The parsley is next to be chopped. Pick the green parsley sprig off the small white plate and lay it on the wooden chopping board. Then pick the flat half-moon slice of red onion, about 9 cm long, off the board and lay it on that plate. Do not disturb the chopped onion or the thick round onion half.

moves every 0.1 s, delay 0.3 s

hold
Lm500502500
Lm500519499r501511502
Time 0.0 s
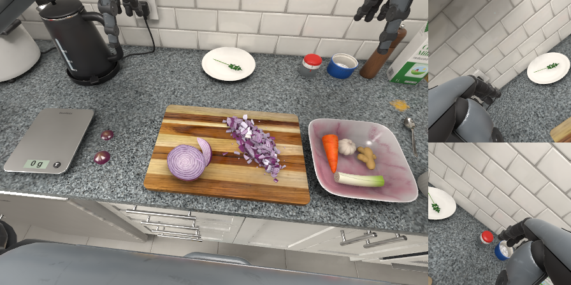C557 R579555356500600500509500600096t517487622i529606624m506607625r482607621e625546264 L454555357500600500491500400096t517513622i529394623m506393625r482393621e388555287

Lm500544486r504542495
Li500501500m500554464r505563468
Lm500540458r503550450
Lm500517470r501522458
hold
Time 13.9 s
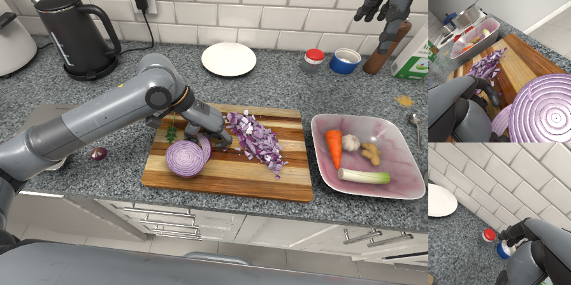C557 R579555356500600500509500600096t517487622i529606623m506607625r482607621e625546264 L495617326497600492400497502027t517484608i527424608m506456575r487459566e399586286

Lt500497500i500504501
Li500504501
Lt500498500i500504501
L498502501t500498500i500504501
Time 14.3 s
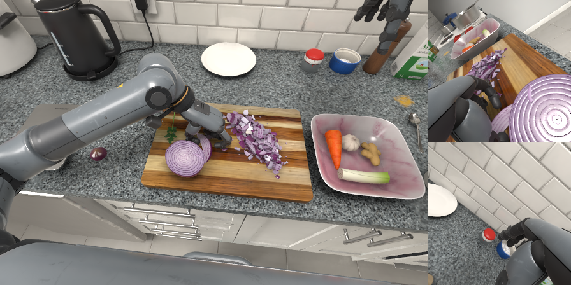C557 R579555356500600500509500600096t517487622i529606623m506607625r482607621e624546264 L495617326497600492400497502021t517479608i526428608m506456575r487459566e399586286

Lt500497500i500504501
L498503501t500497500i500504501
Lt500497500i500504501
Lt500497500i500502501
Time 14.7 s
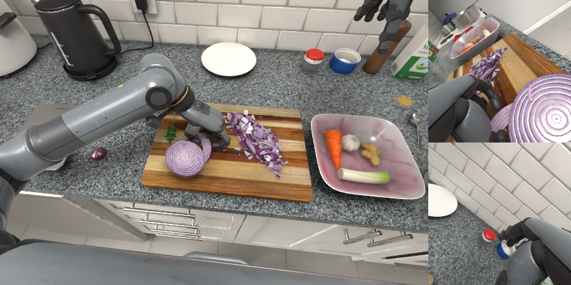C557 R579555356500600500509500600096t517487622i529606623m506607625r482607621e624546264 L495617326497600492400497502015t517476608i526433608m506456575r487459566e399586286

Lt500500499i500501500
Lt500498499i500502499m500500498r500500499
L498502500t501496498i500504498m500500497r500500497
Li500504499m500500497
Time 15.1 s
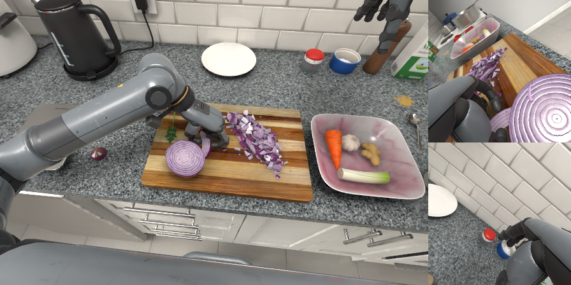C557 R579555356500600500509500600096t517487622i529606623m506607625r482607621e624546264 L495617326497600492400497502012t517474608i526435609m506456575r487459566e399586286

Lt501496499i500505499m500500497r500500497
Lm500500497r500500497
Lm500500497
L500500500500500500500m500500497r500500497
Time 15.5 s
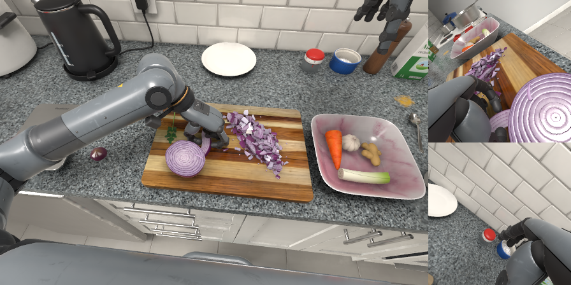C557 R579555356500600500509500600096t517487622i529606623m506607625r482607621e624546264 L495617326496600492400497502011t517473607i526435607m506456572r487459563e399586286

L500499501m500500497
L501498503m500500497r500499497
L504494507500500501500t501495498i500505499m500500497
L507489510
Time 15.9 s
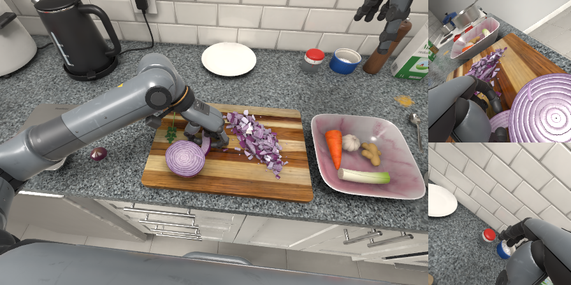C557 R579555355500600500509500600096t517487622i529606624m506607625r482607621e625546264 L495617326496600492400497502010t517473608i525436608m506456567r487459559e400586286

L510482515t500496499m500499498r500499499
L512477519t500496499
L510476523500496500500t500495499r500499499
L508479527500491500500
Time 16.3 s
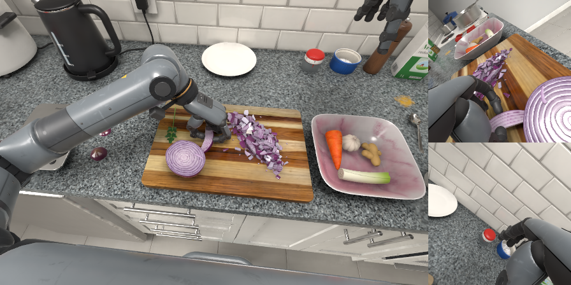C557 R579555355500600500509500600096t517487622i529606623m506607625r482607621e625546264 L498612331496600491400496502009t518472607i525437609m506456564r487458557e403585291

L506486531500487500500
L505493533501483500500
L504497535501481500500
L505499536501481500500t501496498i500504499
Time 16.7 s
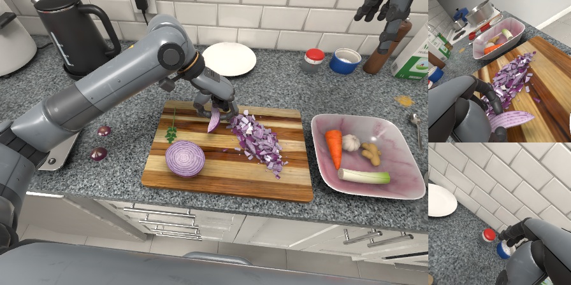C557 R579555355500600500509500600096t517487622i529606623m506607625r482607621e624546264 L501604341496599491400495493009t517472608i525438608m506455563r486457556e408582297

L505501536501481500500t500497499
L504501532500483500500t500500501i500500502m500501512r500503510
L502501518500490500500t500498502i500502502
Lt500497501i500503501
